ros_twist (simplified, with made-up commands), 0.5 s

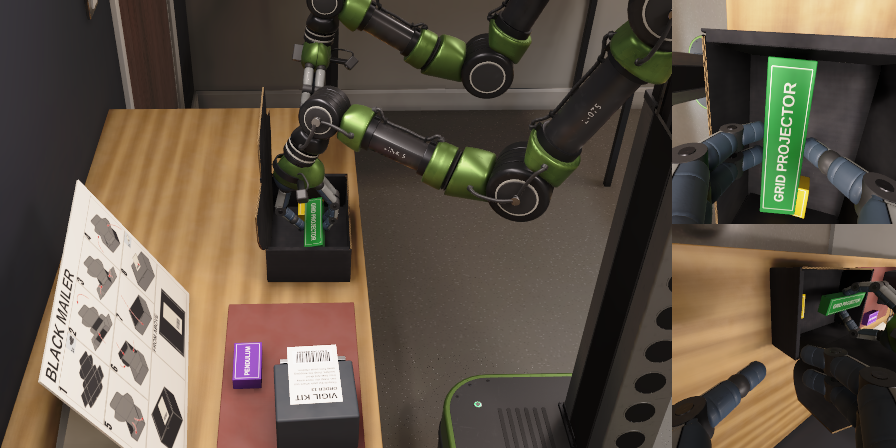R 573 -212 1059, 15 61 -78, -9 79 61, 30, tips 0 -24 146, 12 23 147, -12 23 147. L 564 30 976, -22 -1 -98, 98 -1 -22, 29, tips 0 23 145, 12 -23 146, -12 -23 146. Base. Camera 573 1297 1974, -3 -78 -62, -100 3 1

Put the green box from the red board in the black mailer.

right_twist: {linear: {x: 0.000, y: 0.000, z: 0.000}, angular: {x: 0.00, y: 0.00, z: 0.00}}
right_gripper: {position: 0.030}
right_thumb: {thumb_x: 0.000, thumb_y: 0.000, thumb_z: 0.000}
right_index: {index_x: 0.000, index_y: 0.000, index_z: 0.000}
right_middle: {middle_x: 0.000, middle_y: 0.000, middle_z: 0.000}
left_twist: {linear: {x: 0.001, y: 0.000, z: -0.054}, angular: {x: 0.00, y: 0.00, z: 0.00}}
left_gripper: {position: 0.015}
left_thumb: {thumb_x: 0.000, thumb_y: 0.011, thumb_z: 0.004}
left_index: {index_x: 0.000, index_y: -0.009, index_z: 0.003}
left_middle: {middle_x: 0.000, middle_y: -0.009, middle_z: 0.003}
cmd_vel: {linear: {x: 0.000, y: 0.000}, angular: {z: 0.000}}
